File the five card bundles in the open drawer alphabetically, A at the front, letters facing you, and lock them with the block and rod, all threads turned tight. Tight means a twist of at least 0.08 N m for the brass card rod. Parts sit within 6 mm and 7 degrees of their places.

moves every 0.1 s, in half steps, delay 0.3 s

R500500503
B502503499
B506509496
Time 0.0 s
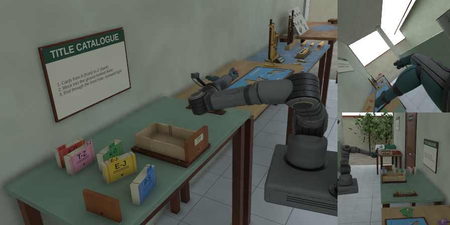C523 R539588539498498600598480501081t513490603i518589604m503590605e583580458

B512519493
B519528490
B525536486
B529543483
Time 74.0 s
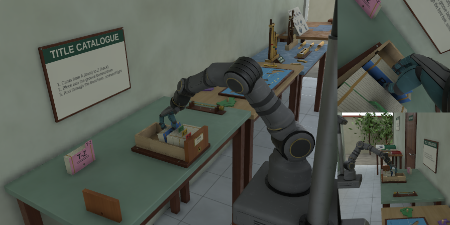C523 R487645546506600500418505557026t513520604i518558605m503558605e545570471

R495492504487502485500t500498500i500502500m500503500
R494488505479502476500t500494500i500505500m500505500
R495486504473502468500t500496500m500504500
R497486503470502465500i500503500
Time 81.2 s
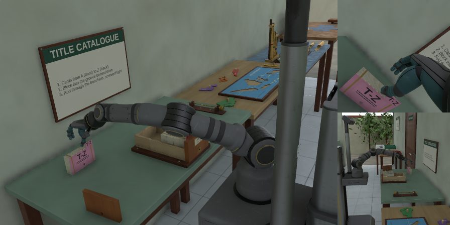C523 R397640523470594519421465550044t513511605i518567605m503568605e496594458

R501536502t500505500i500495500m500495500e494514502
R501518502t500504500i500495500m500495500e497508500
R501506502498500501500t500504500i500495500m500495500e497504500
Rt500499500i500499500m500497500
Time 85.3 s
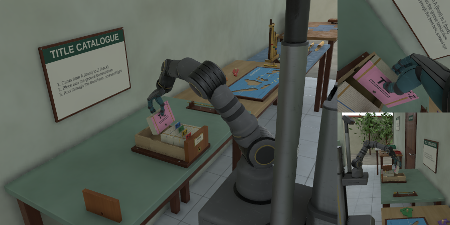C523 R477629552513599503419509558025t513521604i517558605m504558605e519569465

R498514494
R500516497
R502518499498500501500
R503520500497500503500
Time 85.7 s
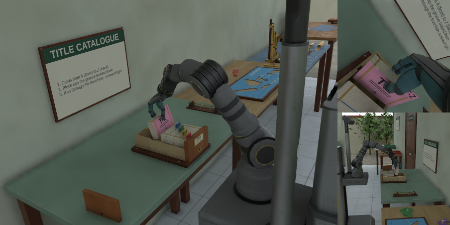C523 R477633551511599504418507557025t512521604i517558605m504559605e520568464

R507526505494500505500
R511532506489500509500
R513540510487500509500
R515542505488500508500
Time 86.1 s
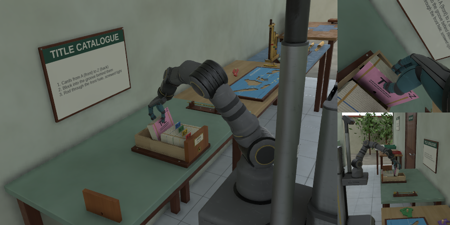C523 R477636550511599503418507557025t512521604i517558605m504559605e519568464

R516536500
R515524495
R512512495498500501500
R507506496
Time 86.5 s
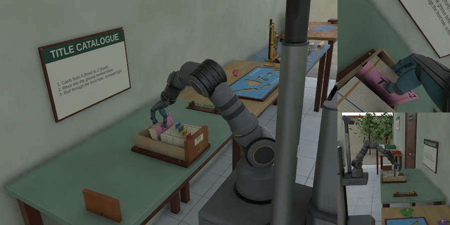C523 R479641551507600498418507557025t512521604i517558605m504559605e519569468

Rt503527490
hold
hold
hold
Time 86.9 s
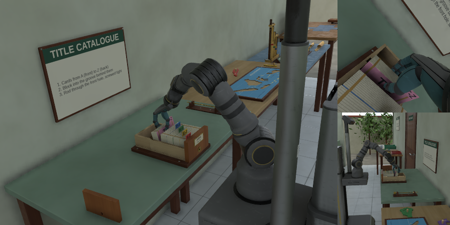C523 R480645550506600496418507557025t512521604i517558605m504559605e520568469

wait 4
R498502501t502514497i500491498m500495499
Rt499500500i500499500m500499500
R497500503t500499500i500501500m500501500
R495500504499500498500t500499500i500502500m500502500
R495498504493500492500t500499500i500503500m500503500
R495494504488500484500t500498500i500503500m500503500
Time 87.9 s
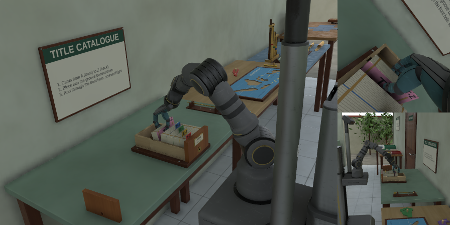C523 R480645550505600496418507557026t513519605i518558605m504559605e520568469

R495490504481500474500t500494500i500505500m500505500
R494488502477502467500t500496500i500503500m500503500
R496488501474502464500
R500488500476502463500
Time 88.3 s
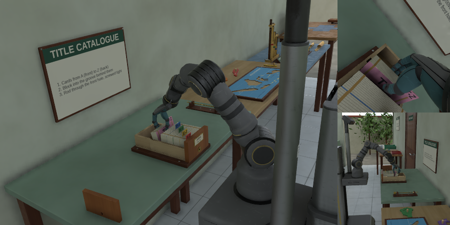C523 R480645550507600494418509556031t513518605i518561605m504561605e518570470

R509492495481502472500
R515494490487502479500
R521496487492502488500
R522492486496500495500
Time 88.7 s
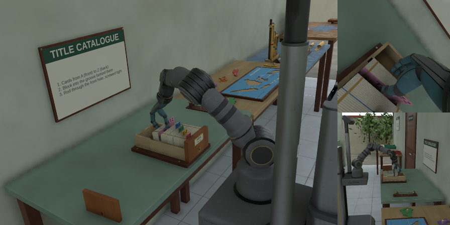C523 R480643550526595481422532554038t512514605i518564605m504565605e511577473

R512480492501500502500
R502464499506500510500
R497454503514500519500e534464478
R498448504519500528500e549452471
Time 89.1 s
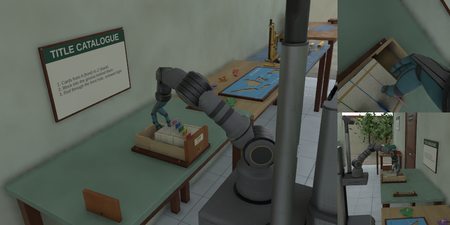C523 R483642548534591476426542553038t512514605i518564605m504565605e509578474

R500448500524500534500
R503452500526500536500
R502460499522500531500
R503470500517500525500
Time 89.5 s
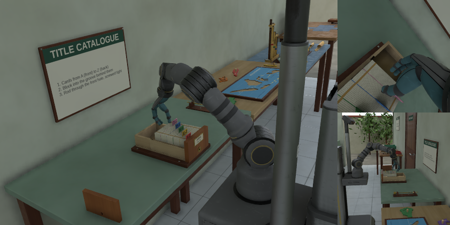C523 R482636548527594481423533555038t512514605i518564605m504565605e514573471

R501482502510500515500
hold
R500496500503500503500
hold
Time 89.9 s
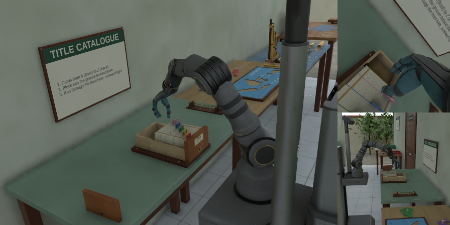C523 R482629549509599493419512557038t512514605i518564605m504565605e523566466

hold
hold
R490496479500490503500t500504500i500497500m500497500
R478490456500478506500t500506500m500498500
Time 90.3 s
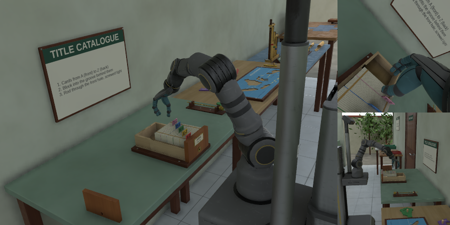C523 R482628549506600496419507558038t512514605i518564605m504565605e526565465

R467486428501464510500t501514498i500492499m500496499
R461482412499456511500t500503500i500498500m500499500
R456480403499452514500t500498500m500499500
R454480400499450514500i500503500
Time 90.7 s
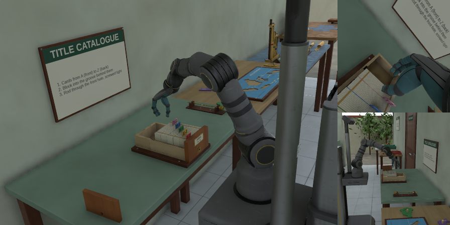C523 R481628546505600496416506554034t513516605i518562605m504563605e527564464

R454480397499450514500
R452482396498450513500i500501500
R452482396498450513500e571492536
R452486396498448513500e550496531
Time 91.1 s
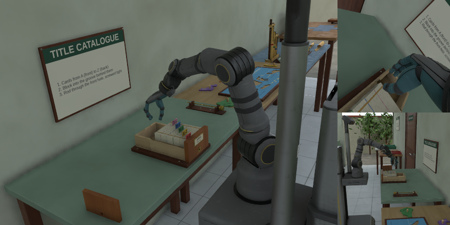C523 R475625534500600497407501536028t513520604i518560605m504561605e538559462

R454486397499448514500e528500518
R454488397500448513500
R452492399499450514500
R452496399499450514500
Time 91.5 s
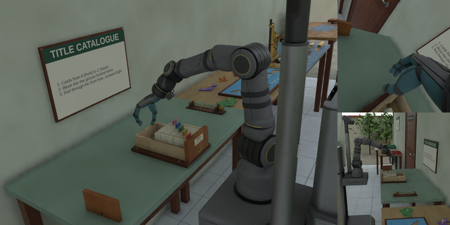C523 R466622516493600495400494506031t513518604i518561605m504561605e550558467

R451502400499450514500
R452506401500450516500
R451510400499450514500
R452516399499448514500
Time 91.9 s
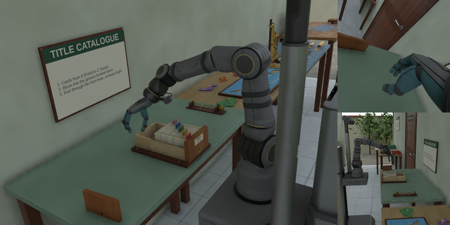C523 R458621500488599493403487479031t513518604i518561605m504561605e549558466

R452522399499448514500
R452528399499448514500
R451534400499450514500
R451542400499450514500
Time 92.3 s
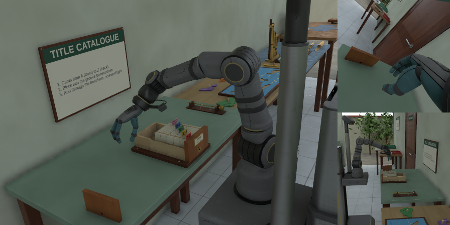C523 R451622484483598489414480453031t513518604i518561605m504561605e539559458

R452550401499450514500
R455556404499452514500
R459554416498458513500
R469546434498468510500
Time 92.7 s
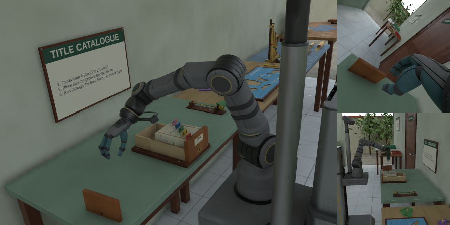C523 R443627467480597484432475432031t513518604i518561605m504561605e529564453

R480532459498478507500e463528482
hold
hold
hold
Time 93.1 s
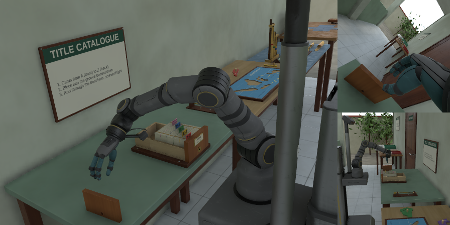C523 R436635453478595479452470418031t513518604i518561605m504561605e519570449

hold
hold
hold
hold
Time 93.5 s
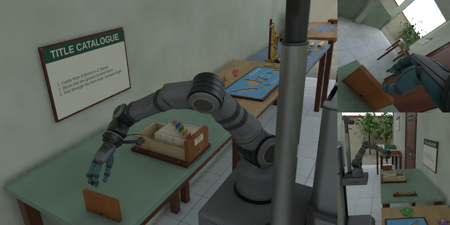C523 R434637450477595477456469415031t513518604i518561605m504561605e516572447

hold
R501496502
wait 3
R500500503
hold
R500502503
R497516500500502497500
R495534497500504497500e485518486
R493548495e479528479
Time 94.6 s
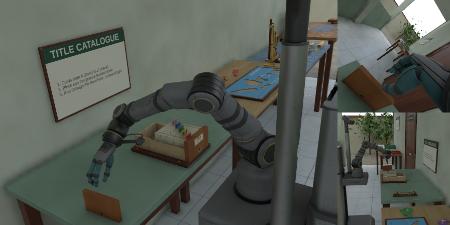C523 R434637450477595477456469415031t513518604i518561605m504561605e516572447

R496554498t500503500i500497500m500497500e476530478
R498552501t500505500i500495500m500495500e477526486
R500546503t500505500
R500534503t500505500i500495500m500495500
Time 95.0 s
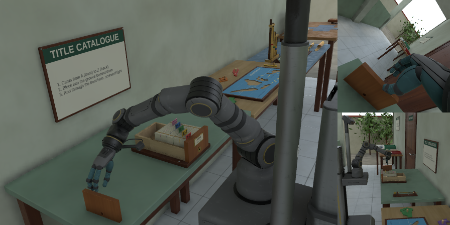C523 R434642450478595478455470416031t513518604i518561605m504561605e514574446

Rt500504500i500495500m500495500
Rt500504500i500495500m500495500
Rt500504500i500495500m500495500
Rt500504500i500495500m500495500
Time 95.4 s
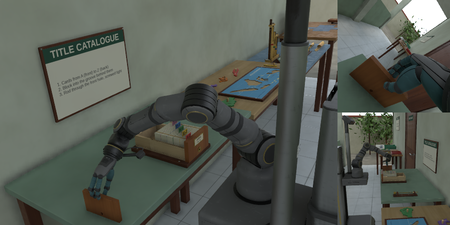C523 R433649450478595478455470416021t513523604i518556605m504556605e511578444

Rt500499500i500495500m500495500
Rt500506498i500496498m500499499
Rt502517494i499491496m500496497
Rt503528488i499486493m500494496
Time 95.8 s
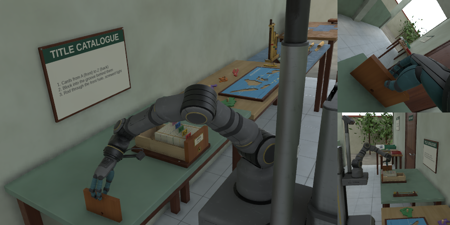C523 R433650450478595478455470416012t513526605i518551606m504551606e510578444

Rt503528488i499484493m500492496
R501492502
R501466502
R501432502
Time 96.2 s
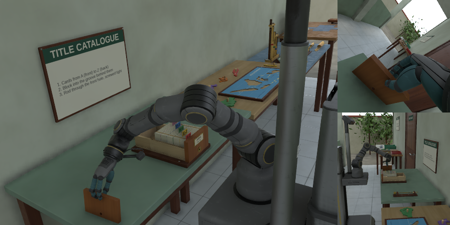C523 R433650450478595478455470416009t513528604i517549605m504550605e510578444

R500396503
R503374510500504500500
R512378535502516499500
R524400564502528496500
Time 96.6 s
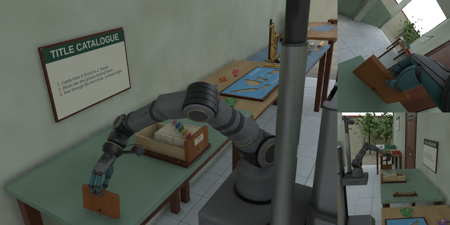C523 R433644450478595478454470416009t513528604i518549605m503550605e512577444

R533434590503540495500e555458524
R536464606502546493500
R540484614502550493500
R541496618502550493500
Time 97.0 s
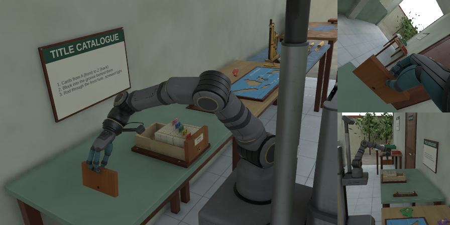C523 R435626455477595481447471420009t513528604i518549605m503550605e519570445

R541498618503552492500
R541500618503552492500
R541498618503552492500
R541498618503552492500
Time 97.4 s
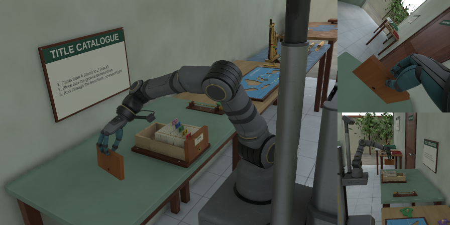C523 R441624473477596488427474437009t513528604i518549605m503550605e526565449

R541498618503552492500
R541498618503552492500
R541498618505552493500
R541498618505552493500
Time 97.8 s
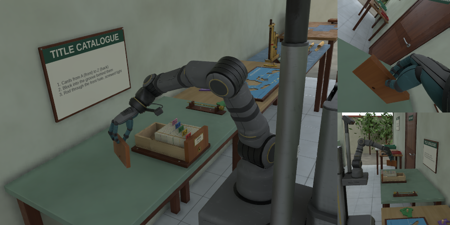C523 R447624491479598496411479459009t513528604i518549605m503550605e530563451

R539500619505552493500
R539500619503552492500
R538498618503552492500
R538498618503550492500
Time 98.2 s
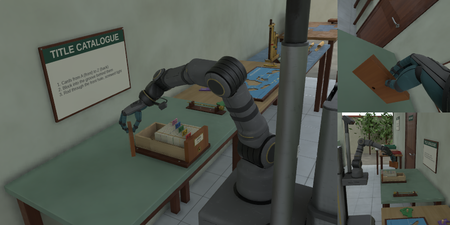C523 R454624510482598503403483485009t513528604i518549605m503550605e529563451

R538498618505552493500e452524518
R539500619505552493500e449530523
R539500619503552492500
R538500615502550490500
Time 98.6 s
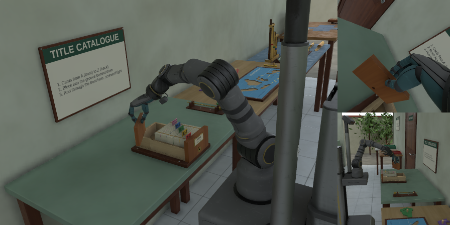C523 R460624528488599509402487513009t513528604i518549605m503550605e524566454

R535502605498546483500
R530504587495540475500
R524508561488532468500
R520510538483524462500
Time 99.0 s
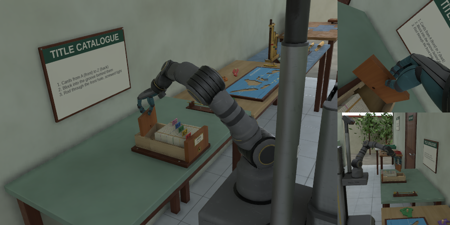C523 R466624546496599512408491539009t513528604i518549605m503550605e516570458

R514510519481516466500
R509508508484510472500
R505506503490504482500
R503502500494502490500
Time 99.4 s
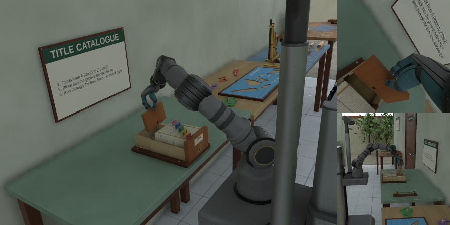C523 R471625556514599505416509554009t513528604i518549605m503550605e508578465

hold
hold
hold
hold
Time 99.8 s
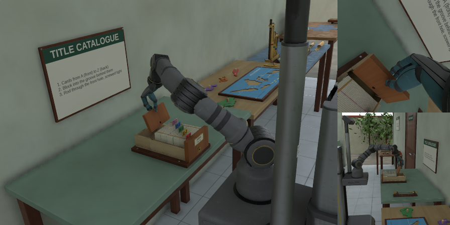C523 R472626556524597499419521555009t513528604i518549605m503550605e506582470

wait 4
R506516495500502500500
R512532490501504502500
R512538490
R510534494
R505524496
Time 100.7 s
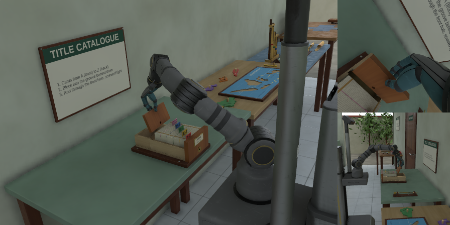C523 R472626556525597498420521556009t513528604i518549605m503550605e505582470

R502516499
R499510498497500500500
R499506498496500501500
R500504500494500502500
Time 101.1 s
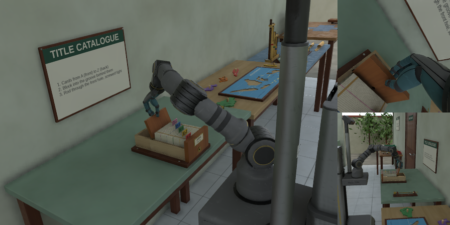C523 R474632554524597499420521557009t513528604i518549605m503550605e505582467

R503504503495500504500
R502504506495500504500
R500504506495500504500
R498502507
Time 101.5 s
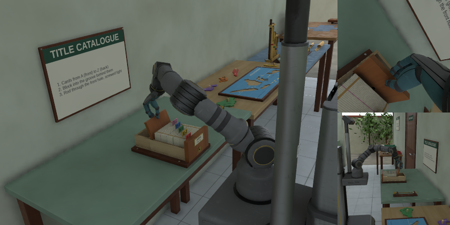C523 R473633554524597497420521557009t512528604i518549605m503550605e505582468

R497500505500500503500
R501500504504500507500
R507498499508500512500
R513498494512500516500
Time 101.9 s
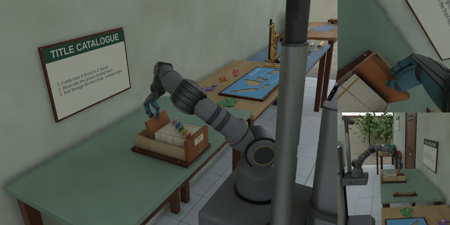C523 R473634555522597495420521556009t512528604i518549605m503550605e505582469

R518500490515500521500
R519504489518500524500e526468459
R521510487518500524500
R521518487518500524500
